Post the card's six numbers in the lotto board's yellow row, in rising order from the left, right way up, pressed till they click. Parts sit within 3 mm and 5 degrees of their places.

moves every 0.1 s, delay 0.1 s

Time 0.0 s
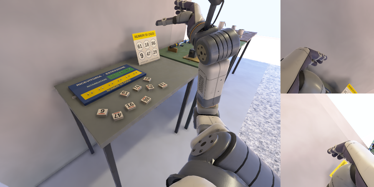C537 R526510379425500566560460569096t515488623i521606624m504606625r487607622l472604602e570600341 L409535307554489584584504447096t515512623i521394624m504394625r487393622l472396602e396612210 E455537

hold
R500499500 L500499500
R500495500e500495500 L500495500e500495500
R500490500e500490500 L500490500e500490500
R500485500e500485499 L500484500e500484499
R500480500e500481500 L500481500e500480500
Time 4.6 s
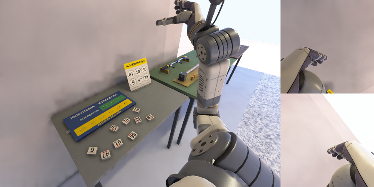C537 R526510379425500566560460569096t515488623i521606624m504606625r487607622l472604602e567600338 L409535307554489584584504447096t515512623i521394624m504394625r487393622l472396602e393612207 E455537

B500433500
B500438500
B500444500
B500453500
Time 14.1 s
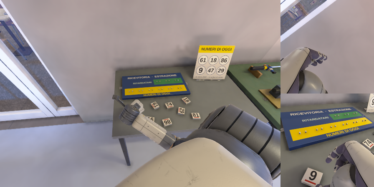C548 R487659361467590528563500578033t515513625i516579625m506543573r490540565l479539559e557636287 L416531317561489578579504439096t515512623i521394624m504394625r487393622l472396602e394608222 E460548

R492514507
R493515506
R494515506
R496515504
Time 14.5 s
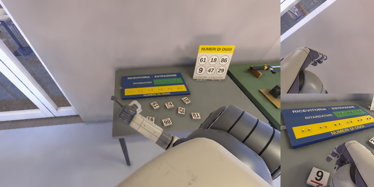C548 R484665364466590528563500578037t515511625i516583626m506543574r490540566l478539559e554637288 L416531317561489578579504439096t515512623i521394624m504394625r487393622l472396602e394608222 E460548

R497515503
R499514501
R500511500
R501508499
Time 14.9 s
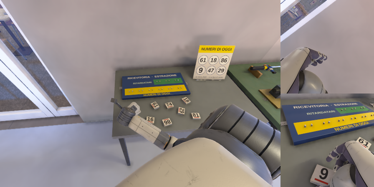C548 R482671366466590528563500578038t515511625i516583626m506543574r490540566l478539559e553637288 L416531317561489578579504439096t515512623i521394624m504394625r487393622l472396602e394608222 E460548

R500505500
R500507500
R500509500
R500509500
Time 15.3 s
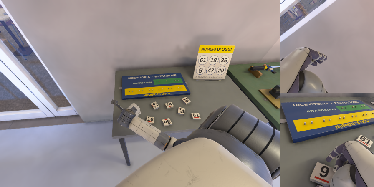C548 R483674366466590528563500578038t515511625i516583626m506543574r490540566l478539559e553637287 L416531317561489578579504439096t515512623i521394624m504394625r487393622l472396602e394608222 E460548

R499506500e501499503
R500504500
R500504500
hold
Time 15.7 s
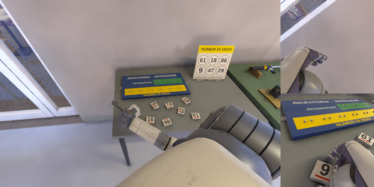C548 R482676366466590528563500578037t516511625i516583626m506543574r490540566l478539559e553637288 L416531317561489578579504439096t515512623i521394624m504394625r487393622l472396602e394609222 E460548

Ri499500500
Rt498499500
R500501501t499505500i500496500
R500498501t500516498i501485498m500500498r500500498l501500498
R500496501t501527495i502474495m500500497r500500497
R500496501t500497500i500502500m500500501r500500501l500500501
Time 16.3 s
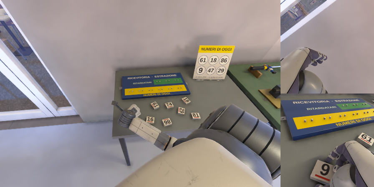C548 R482676366466590527563500578030t515516624i515578625m506544574r490540566l478539559e553637288 L416531317561489578579504439096t515512623i521394624m504394625r487393622l472396602e394608222 E460548

Rt499490501i499508501m500500502r500500501
Rt499489501i499510501r500500502
Rt500495500i500505500
Ri500501500
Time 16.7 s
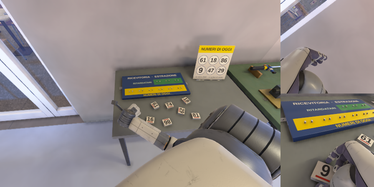C548 R482675366466590528563500578034t515513625i515581626m506544574r490540566l478539560e553637288 L416531317561489578579504439096t515512623i521394624m504394625r487393622l472396602e394608222 E460548

Rt500509500i500494500
R500500500500501500500t500513500i500488500
Ri500488500
Rt500504499i500495499r500500499l501500499
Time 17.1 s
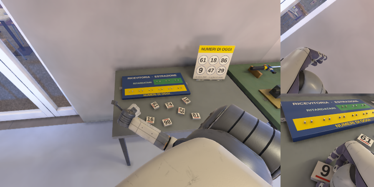C548 R482675366467590528564500577024t515520625i515575626m506544574r490540566l478539560e553637288 L416531317561489578579504439096t515512623i521394624m504394625r487393622l472396602e394608222 E460548

Rt501508498i501492498m500500497r500500497l501500497
Rt501513497i502487497
Rt501514497m500500497r500500497l501500497
Rt501514497i502486497m500500497r500500497l501500497
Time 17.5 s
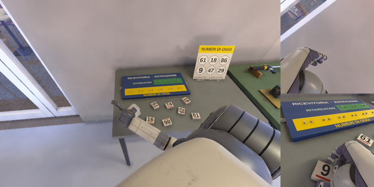C548 R483675366467590528564500577022t515522624i515573625m506544572r490540564l479539557e553637288 L416531317561489578579504439096t515512623i521394624m504394625r487393622l472396602e394608222 E460548

R500499499m500500497
R500493499m500500497r500500497l500500498
R500484501m500500497r500500497l500500498
R500472510500496501500
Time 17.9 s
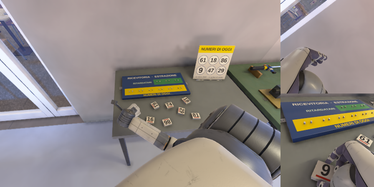C548 R483673366467590528564500577022t515522624i516573625m506544568r490540560l479539554e553637288 L416531317561489578579504439096t515512623i521394624m504394625r487393622l472396602e394608222 E460548

R501466521500491500500m500500497r500501497l500501498
R503472532500485500500e516490532
R503485539500481500500m500500497e520486536
R503495543500479500500m500501498r500501499l500501499e521483536
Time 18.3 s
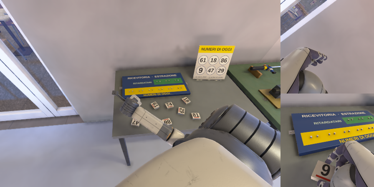C548 R483662375463590523552500585022t515522624i516573625m506544565r490541557l479540552e556635295 L416531317561489578579504439096t515512623i521394624m504394625r487393622l472396602e394608222 E460548

R502498544500479500500e518481535
R502499542500480500500e516480535
R503500543500480501500r499501499l500501499
R503500543500479501500
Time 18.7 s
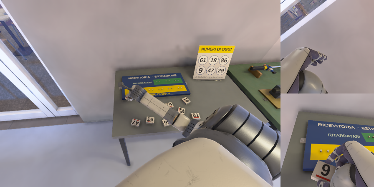C548 R483661391458590511525500597022t515522624i516573625m506545563r490541557l478541551e563628309 L416531317561489578579504439096t515512623i521394624m504394625r487393622l472396602e394608222 E460548

R502501543500480500500
R502505541500481500500
R502510536500483500500
R502514525500488501500
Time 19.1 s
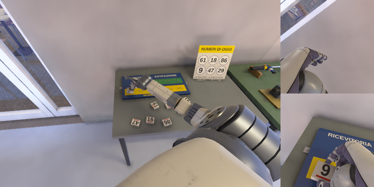C548 R484662408457590499498500600022t515522624i516573625m506545563r490542556l478542551e565618323 L416531317561489578579504439096t515512623i521394624m504394625r487393622l472396602e394608222 E460548

R501515513500494501500
R501511504
hold
hold
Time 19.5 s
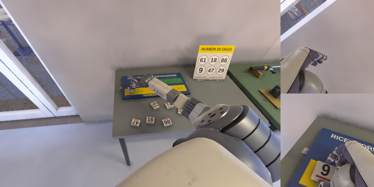C548 R484666413456590495490500599022t515522624i516573625m506545563r490542556l478542551e563615328 L416531317561489578579504439096t515512623i521394624m504394625r487393622l472396602e394608222 E460548

hold
hold
R499502500500501500500t502514497r500501500
R499503499500502500500
R499504499
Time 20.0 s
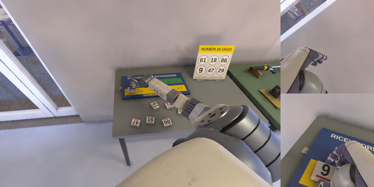C548 R484667413456590495490500600022t515522624i516573625m506545563r490542556l478542551e563615328 L416531317561489578579504439096t515512623i521394624m504394625r487393622l472396602e394608222 E460548

R500505499
R500507500
R500507500
R500505500
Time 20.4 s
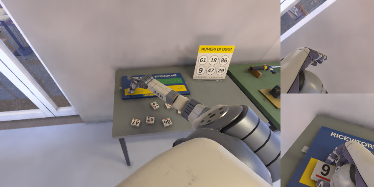C548 R484669412456590496492500600022t516522624i516573625m506545563r490543556l478542551e562616327 L416531317561489578579504439096t515512623i521394624m504394625r487393622l472396602e394608222 E460548

hold
hold
hold
R500500500t501507499i500493499
Rt500501500i500499500
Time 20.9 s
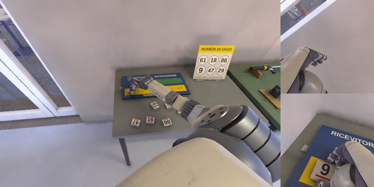C548 R484670412456590496492500600022t516522624i516573625m506545563r490543556l478542551e561616327 L416531317561489578579504439096t515512623i521394624m504394625r487393622l472396602e394608222 E460548

Rt500498500i500502500
Rt500496500i501504500
Rt500496500i500504500
Ri500503500
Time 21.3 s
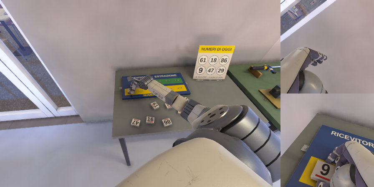C548 R484670412456590496492500600026t516519624i516576625m506545563r490543556l478542551e561616327 L416531317561489578579504439096t515512623i521394624m504394625r487393622l472396602e394608222 E460548

Rt500497500m500499505r500499502l500498504
Rm500500506r500498506l500499503
R500497500t499498500i499501500m500500506r500499504l501498506
R500491500m500500506r500499503l501500503
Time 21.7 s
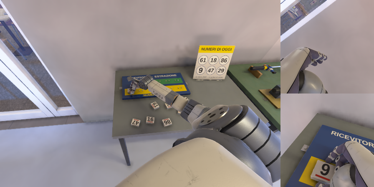C548 R484670412456590496492500600030t516516624i516578625m506544567r490542558l478540553e561616327 L416531317561489578579504439096t515512623i521394624m504394625r487393622l472396602e394608222 E460548

R500488502m500499505r500500502l500500503
R499489506l500500502
R499493513m500500502r500500502
R499498519r500500502
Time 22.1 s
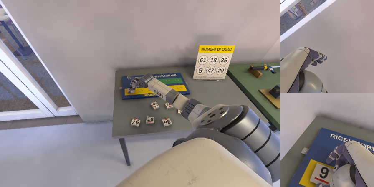C548 R484666413456590496492500600031t515515624i515579625m506543573r490541562l478540557e562615328 L416531317561489578579504439096t515512623i521394624m504394625r487393622l472396602e394608222 E460548

R498502519r500500502l501500501
R498506514r500500502
R499510507
R501514502l500499501
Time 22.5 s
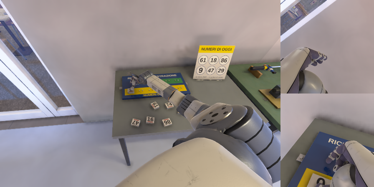C548 R483667420456590496492500600032t515514624i515579625m506544574r490541564l479540559e557613332 L416531317561489578579504439096t515512623i521394624m504394625r487393622l472396602e394608222 E460548

R501520499r500499501
R499524499
R498526499t495504500
R497525499501501498500
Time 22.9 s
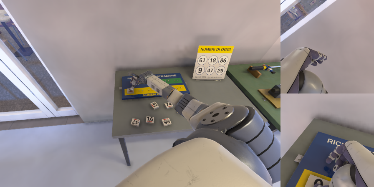C548 R483668423455589496492500600035t520512624i515579625m506544574r490540566l478539560e554613335 L416531317561489578579504439096t515512623i521394624m504394625r487393622l472396602e393609224 E460548

R497518498t492506501
R496508498t491507501
R497500498t491507501
R498496496t492506500
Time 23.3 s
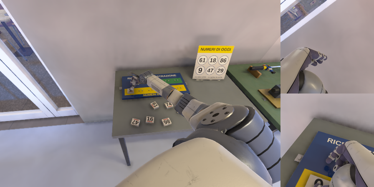C548 R484667422455589495492501600033t518513624i515579625m506544574r490540566l478539560e555613334 L416531317561489578579504439096t515512623i521394624m504394625r487393622l472396602e394609223 E460548

R501495490
R502496482
R503500479t502498500
R502506483t504496500e511503492
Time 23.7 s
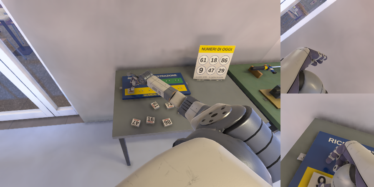C548 R484666417456590497492500600028t510518625i515579625m506544574r490540566l478539560e560614330 L416531317561489578579504439096t515512623i521394624m504394625r487393622l472396602e394608221 E460548

R501510492t504496500e505502496
R499512498t503498500
R499511500
hold
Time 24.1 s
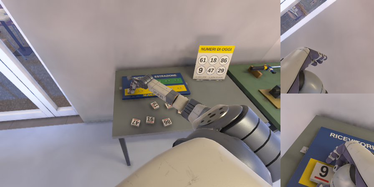C548 R484669413456590497493500600032t514515625i515579625m506544574r490540566l478539560e562616327 L416531317561489578579504439096t515512623i521394624m504394625r487393622l472396602e394608222 E460548

hold
hold
hold
Rt500505500i500495500
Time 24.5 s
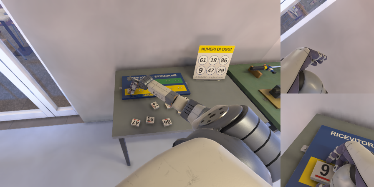C548 R484670413456590497492500600032t515515625i515579625m506544574r490540566l478539560e561616327 L416531317561489578579504439096t515512623i521394624m504394625r487393622l472396602e394608222 E460548

hold
Rt500505500i500495500
Rt500505500i500495500
Rt500504499
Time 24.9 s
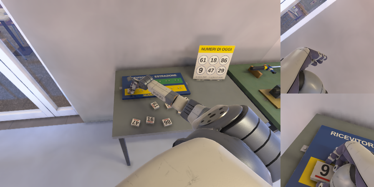C548 R484670413456590497492500600025t515519625i515575625m506544574r490540566l478539560e562616327 L416531317561489578579504439096t515512623i521394624m504394625r487393622l472396602e394608222 E460548

Rt501509498i501492499m500500497r500501498l501501498
Rt501514497i502487497r500500497
Rm500500497l501501497
Rt501515497i502486497m500500497r500500497
R500498500m500500497r500500497l500500498
R500497500m500500497l500500498
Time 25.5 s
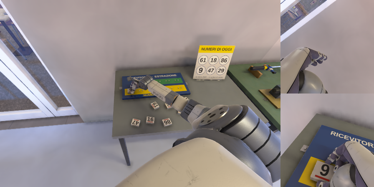C548 R484670413456590497492500600022t515521624i516572625m506544571r490540563l479540557e561616327 L416531317561489578579504439096t515512623i521394624m504394625r487393622l472396602e394608222 E460548

R500497500i501486497m500500497r500500497l500500498
R500497500
Rm500500497r500501497l500501498
hold
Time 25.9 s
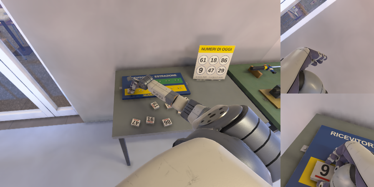C548 R484670412456590497492500600022t515521624i515572625m506544567r490540560l479540554e562616327 L416531317561489578579504439096t515512623i521394624m504394625r487393622l472396602e394608221 E460548

Rm500500497r500501498l500501498
Rt501508499i501493499m500500499r500500499l500500499
R500498500t500501500i500501500m500500502r500499501l500499501
R500494500t500498500i500502500m500500502
R501488499t500496500i500504500
